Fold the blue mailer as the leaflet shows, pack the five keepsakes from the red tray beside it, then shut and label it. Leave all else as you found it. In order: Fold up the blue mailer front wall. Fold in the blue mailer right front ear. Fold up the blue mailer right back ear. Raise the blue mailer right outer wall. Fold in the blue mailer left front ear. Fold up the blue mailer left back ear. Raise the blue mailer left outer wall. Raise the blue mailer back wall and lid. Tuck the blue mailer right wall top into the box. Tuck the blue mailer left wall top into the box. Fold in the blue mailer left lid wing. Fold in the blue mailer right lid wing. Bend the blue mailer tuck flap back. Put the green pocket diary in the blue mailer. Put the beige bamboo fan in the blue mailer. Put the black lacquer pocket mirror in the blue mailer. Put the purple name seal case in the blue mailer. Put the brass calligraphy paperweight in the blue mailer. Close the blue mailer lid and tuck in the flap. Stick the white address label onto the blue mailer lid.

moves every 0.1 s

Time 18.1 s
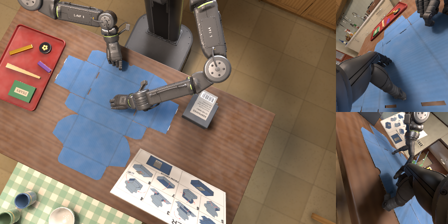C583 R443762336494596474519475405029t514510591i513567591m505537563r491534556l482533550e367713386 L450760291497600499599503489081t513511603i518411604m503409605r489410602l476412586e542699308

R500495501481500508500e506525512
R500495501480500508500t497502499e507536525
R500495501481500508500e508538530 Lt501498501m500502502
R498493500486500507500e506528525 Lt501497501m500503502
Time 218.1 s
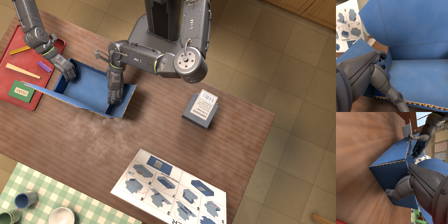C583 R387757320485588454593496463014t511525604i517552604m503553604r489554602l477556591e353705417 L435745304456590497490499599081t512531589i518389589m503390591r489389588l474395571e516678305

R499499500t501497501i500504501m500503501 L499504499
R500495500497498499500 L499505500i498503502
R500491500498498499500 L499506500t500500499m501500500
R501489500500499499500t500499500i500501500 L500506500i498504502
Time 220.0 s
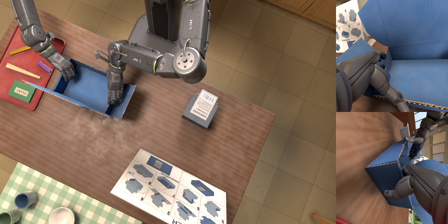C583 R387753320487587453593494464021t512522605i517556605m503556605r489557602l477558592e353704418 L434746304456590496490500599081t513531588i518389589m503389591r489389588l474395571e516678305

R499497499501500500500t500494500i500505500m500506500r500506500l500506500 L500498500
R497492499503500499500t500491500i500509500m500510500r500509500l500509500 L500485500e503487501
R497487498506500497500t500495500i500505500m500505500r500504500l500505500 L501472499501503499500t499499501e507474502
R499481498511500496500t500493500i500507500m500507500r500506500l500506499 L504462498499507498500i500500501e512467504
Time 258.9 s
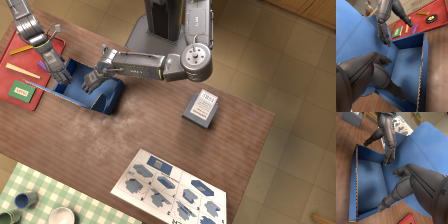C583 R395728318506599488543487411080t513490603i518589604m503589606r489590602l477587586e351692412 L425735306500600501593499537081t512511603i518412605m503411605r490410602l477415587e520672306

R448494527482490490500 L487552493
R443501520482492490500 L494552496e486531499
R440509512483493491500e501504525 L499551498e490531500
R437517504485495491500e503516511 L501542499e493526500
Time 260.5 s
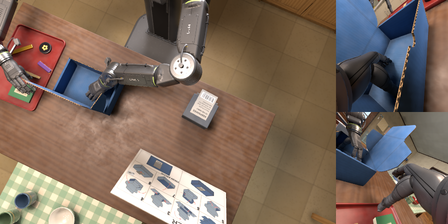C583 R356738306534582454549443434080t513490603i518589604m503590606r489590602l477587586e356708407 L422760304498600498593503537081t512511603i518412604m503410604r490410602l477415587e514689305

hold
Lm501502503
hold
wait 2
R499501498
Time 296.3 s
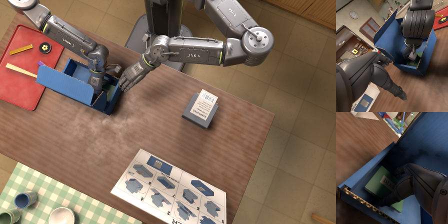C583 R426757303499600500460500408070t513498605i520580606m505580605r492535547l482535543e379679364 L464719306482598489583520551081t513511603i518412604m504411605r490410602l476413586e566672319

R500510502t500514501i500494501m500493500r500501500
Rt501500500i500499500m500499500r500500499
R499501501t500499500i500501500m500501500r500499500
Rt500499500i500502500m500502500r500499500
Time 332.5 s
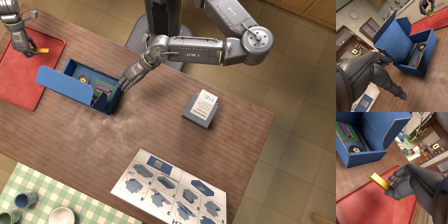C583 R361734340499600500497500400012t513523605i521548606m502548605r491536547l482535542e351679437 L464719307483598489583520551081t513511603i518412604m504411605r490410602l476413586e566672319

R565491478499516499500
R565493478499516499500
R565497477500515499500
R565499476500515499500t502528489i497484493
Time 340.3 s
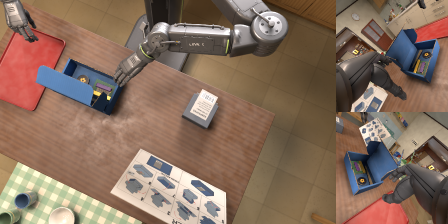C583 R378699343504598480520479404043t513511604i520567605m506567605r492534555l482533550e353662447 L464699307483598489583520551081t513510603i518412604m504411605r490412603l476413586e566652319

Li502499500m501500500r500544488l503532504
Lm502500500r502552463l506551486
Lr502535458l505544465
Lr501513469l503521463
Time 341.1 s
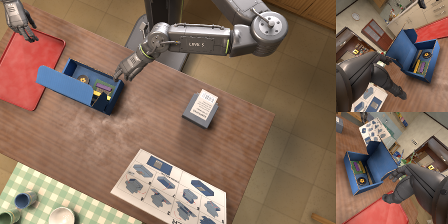C583 R379699343504598480519479404043t513511604i520567605m506567605r492534555l482533550e353662447 L464699307482598490583521552081t513509604i519413605m505412605r492466557l482468552e566652319

R537486477505514501500 L495518495508489507500t499489501i500512501m500512500r500500497
R548481468507519500500 L494525492511486509500t499488500i501510500m500512500
R552480464506521500500 L494528491512485510500t500489500i501509499m500512500
R549481459506521498500 L495528491513484510500t500489500i500510500m500511500
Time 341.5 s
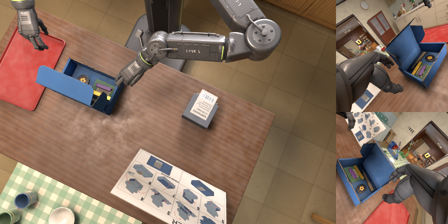C583 R393693332500599488498488401043t513511604i520567605m506567605r492534555l482533550e351649428 L461708304473596499571521567055t513495605i520427605m505428605r492466555l482468550e565657317

R542483454505520495500 L495527492513484510500t501487500i499506500m500507499r500500499l501500499
R530487447503518491500 L494526493512484510500t500497500i500502500m500501500r499500500
R520491442502517488500 L493527493512484510500t500495500i500503500m500503500r499500500
R511494438501515486500 L492528493512484510500t500502500i500501500m500501501r500500501
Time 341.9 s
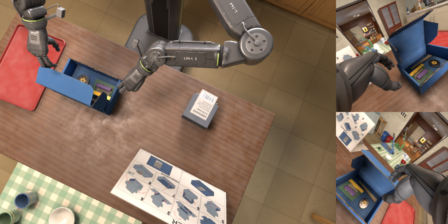C583 R404689314508599492476494403043t513511604i520567605m506567605r492534555l482533550e358638402 L458717301462592507555516582042t513487605i520433605m505433605r491466555l482468550e563665316

R506496438500514486500 L490529493512485511500i500501500m500501500e490523496
R504500442499513486500 L484531494512486511500t500502500e483523493
R503503450499511488500 L477533496512487510500e476527491
R501504468499507492500 L469534497511489509500
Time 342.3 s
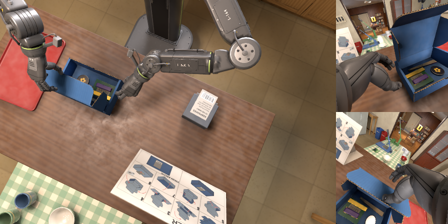C583 R406689295521597491462500407043t513511604i520567605m506567605r492534555l482533550e365639386 L452728299449585513539509592043t513489605i520433605m505433605r492466556l482468550e558673314

L467532499509492508500l500500501
R498500497 L475521501506495506500
R498499501 L487510502
hold
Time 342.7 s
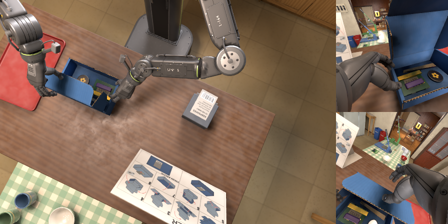C583 R406690292523597490461500408043t513511604i520567605m506567605r492534555l482533550e366640384 L444735299443581516533505594043t513489605i520433605m505433605r492466556l482468550e550681312

hold
hold
hold
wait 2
R500499501 L499499501
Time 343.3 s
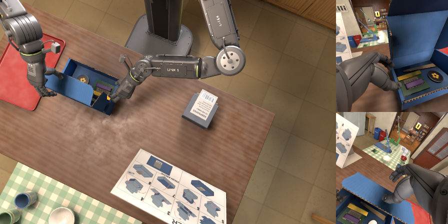C583 R406690292523597490461500408043t513511604i520567605m506567605r492534555l482533550e366640384 L444735299443581516533505594043t513489605i520433605m505433605r492466556l482468550e550682312

R499499501
hold
L500499501
hold
hold
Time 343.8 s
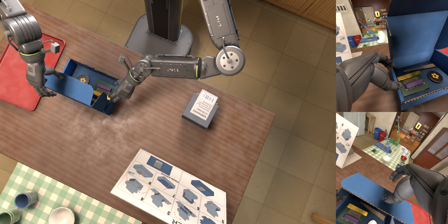C583 R405690292523597490461500408043t513511604i520567605m506567605r492534555l482533550e366640384 L444735299443581516533505594043t513489605i520433605m505433605r492466556l482468550e550682312

R501509502 L500504501
R500519503 L500509501
R500526503500501499500e499508497 L499513501
R500527503e499510496 L499514500499500500500
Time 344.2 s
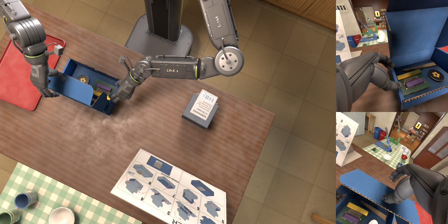C583 R405696293524597490460500408043t513511604i520567605m506567605r492534555l482533550e365642384 L443738299443581516533505594043t513489605i520433605m505433605r492466556l482468550e549683312

R500524502501500499500e500509495 L499513501
R500521502 L500511501
R500520502502500499500 L501510501
R500520501502500499500 L500512501t497500500
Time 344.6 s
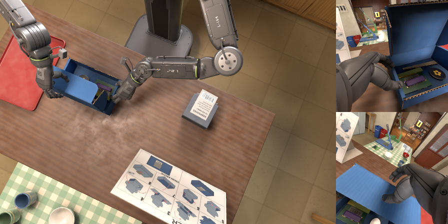C583 R406703293525597492460502408044t513511604i520567605m506567605r492534555l482533550e365645382 L444740299443580515533506594042t517488604i520433605m505433605r492466556l482468550e549685312

R499520500502500499500 L499511501500500499500
R499520501t500501501 Lt493501500
R502515507499500501500t500502501 L497509501t490502500
R505510514496500502500 Lt489502500
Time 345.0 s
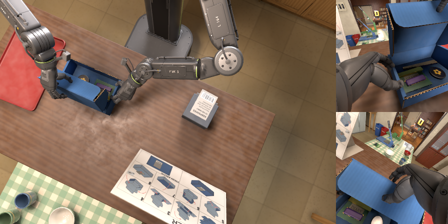C583 R406708295525597492461503408044t513511605i520567605m506567605r492534555l482533550e365648381 L444741299443580517534504594042t519488604i520433605m505433605r492466556l482468550e549685312

R506507517492501504500t500503500 L497508501t487502500
R507507518489500505500 Lt486502500
R507509519486500506500e491509512 Lt485502500
R507511519484500506500 Lt484502500
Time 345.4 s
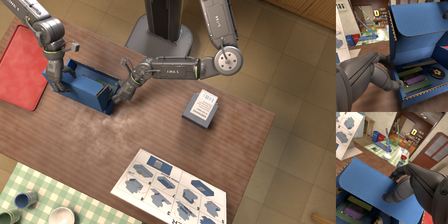C583 R409710300518596480461488409043t513511605i520567605m506567605r492534555l482533550e362650385 L444741299443580517534504594042t518488604i520433605m505433605r492466556l482468550e549685312

R508513520483500506500 Lt483502500
R508515521482500507500 Lt481502500
R508518521480500508500 Lt480502499
R508520521479500508500t499502499 Lt480502499
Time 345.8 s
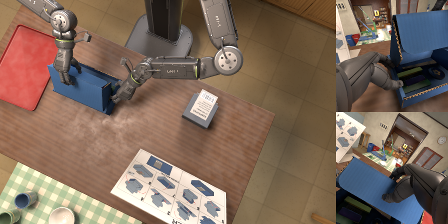C583 R411715307509591460463466414043t514511605i520567605m506567605r492534555l482533550e359657388 L444740299443580517534504594042t517487605i520433605m505433605r492466556l482468550e549685312

R508522520478500508500r500500501e498537503 Lt479503498
R508524519478500508500 Lt479503498
R508525517478500508500t498502500e501545503 Lt478504498
R507525515479500507500e503550506 Lt478504497
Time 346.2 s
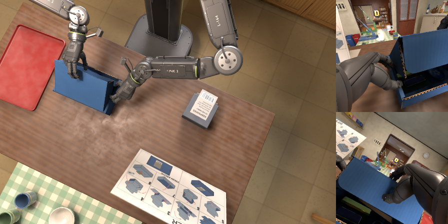C583 R414721314500579439468442425043t514511604i520567605m506567605r492534555l482533550e359670389 L443740299443580517533504594042t516487605i520433605m505433605r492466556l482468550e548685312

R505524512482499506500t497502500e504548510 Lt477504497
R504521509485499505500e505542511
R502515505490500504500r500500501e504530509 Lt477504497i501500500
R500508501494500502500e503516505 Lt476505496
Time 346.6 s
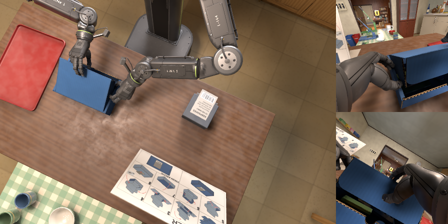C583 R416727317496568427472429435043t513511604i520567605m506567605r492534556l482533550e360684392 L443740299443580517533504594042t515487605i520433605m505433605r492466556l482468550e548685312

hold
hold
Lt476505496
hold
R500505499497500501500e502510503
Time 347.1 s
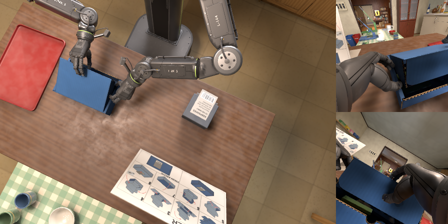C583 R416727317496567426473428436043t513511604i520567605m506567605r492534556l482533550e360686393 L443740299443580517533504594042t515488604i520433605m505433605r492466556l482468550e548685312

R502510501493500503500e505524509 Lt476505497
R504515503489500504500t498502501e508535514
R503518504487500505500e510538516 Lm500499501
R502516504492500503500e508531517 Lt477506497
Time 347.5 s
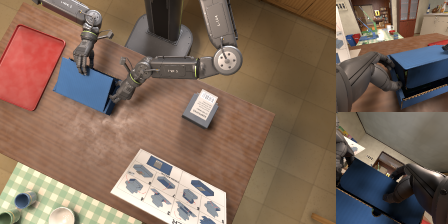C583 R417731319493558419476420445042t511512605i520567605m506567605r492534556l482533550e362695397 L443740299443580517533504594042t515488604i520433605m505433605r492466556l482468550e548685312

R501510503503501499500r500500499e503518516
R501504502513501494500t500501500e497506515
R500499501519500492500e495499513
R500498501521500491500
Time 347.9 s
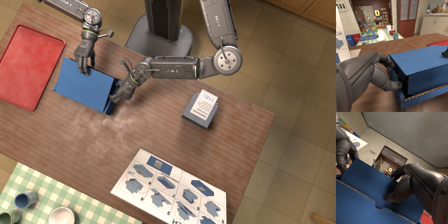C583 R418733320496570428471431434042t511513605i520567605m506568605r492534555l482533550e362699402 L443740299443580516533504594042t515488604i520433605m505433605r492466556l482468550e548685312

R500497501520499491500t501500499 Lt478506497
R501497501520500491500t501500499 Lm500498500
R501498501520500491500t501499500 Li500499499
R501500502518500492500m499498500
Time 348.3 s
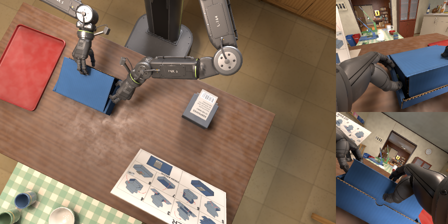C583 R418732321505584446465451420043t512512604i520567605m506569605r492534555l482533550e360695402 L443740299443580517533504594043t515488604i520433605m505433605r492466556l482468550e548685312

R501503502516500493500m499497499
R501505502514500494500t500499500 L501506501t479506497i501498500
R501509503512500495500m500496500 L502496501m500499501
R502512503511500495500m500495500 L509484502494501499500t493497500i500505501m500505500e509490501
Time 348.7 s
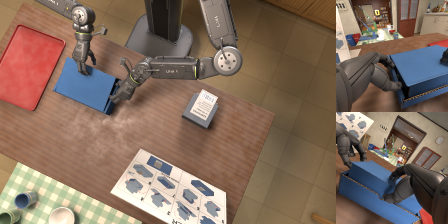C583 R419735322511591460462467414044t512511605i520567605m506569605r492534555l482533550e359692401 L443739299444581516533504594045t511490604i519433604m505432606r492466556l482468550e548685312

R502514504510500496500 L520472503486502498500t497490500i500511501m500511500e521484504
R502514504508500496500 L530465503480503498500t507483499i499507500m500507498r500500499l500500499
R502513504506500497500 L537465504477503498500t508467490i499515496m499514495r500500497l500500498
R502513503505500498500 L540472503477503500500t503501500i500502500m500502500r500500499l500499500
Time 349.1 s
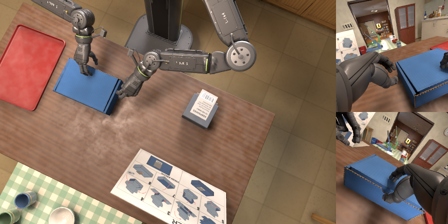C583 R419739323515594469461477411043t512511605i520567605m505567605r492534555l482533550e360692400 L454729299446584500536523590008t513466600i519446603m505445603r492466554l482467549e557680315

R501512502 L541480501477502502500t501503501m500499501
R500510501 L542488499477501504500t501494499i500505500m500504500r500500499l500500499
R500506501m499498500 L543493498478499506500t500505502i500499501m500500501r500500501l500501500
R500498501m499498500 L544496498478499507500
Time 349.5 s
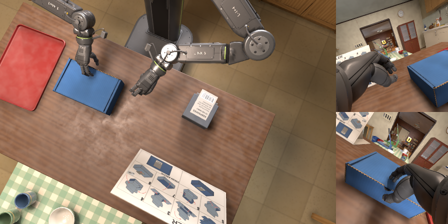C583 R419742323515594470461478411043t512511605i520567605m505567605r492534555l482533550e360693400 L468724297442578478534548581012t513470603i519447605m505446604r492466554l482468549e572679324

R500488501e497491497 L544498498478499508500l500500501
R499483501m499498500 L536499499482500507500
R499485501m500501500 L522500501489500504500e516503520
Rm501502500 Le509509514
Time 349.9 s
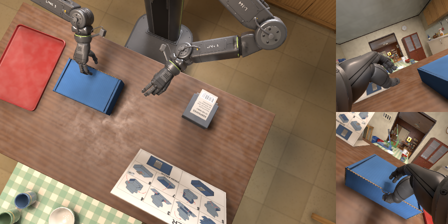C583 R419737324515594471461479410042t512511605i520567605m505565605r492534555l482533550e359690400 L478723296437569464530564570022t513478605i519444606m505444605r492466555l482467550e582679334

Rm501502500 L502500501498500500500e505513511
Le504514511
Le503515511
Le503516512
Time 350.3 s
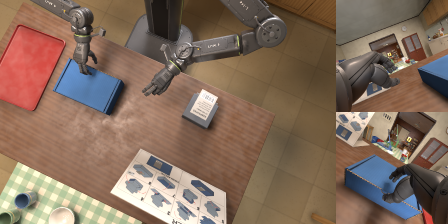C583 R419737324515594471461479410043t512511605i520567605m505567605r492534555l482533550e359690400 L479723296437569464530565570022t513478605i519444606m505444605r492466555l482467550e583683338

R500500501500499500500 Le503517513
Le503519515
R500500501 L500500501e503521517
Le502523519
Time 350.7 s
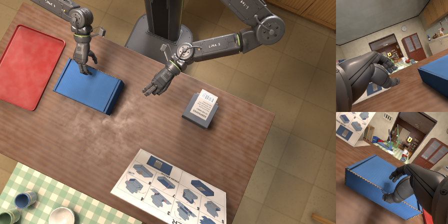C583 R419737324516594471462479410043t512511605i520567605m505567605r492534555l482533550e359690400 L479723296437569464531565570022t513478605i519444606m505444605r492466555l482467550e585689343

Le500526521
Le499529524
Le497531526
Le495532527
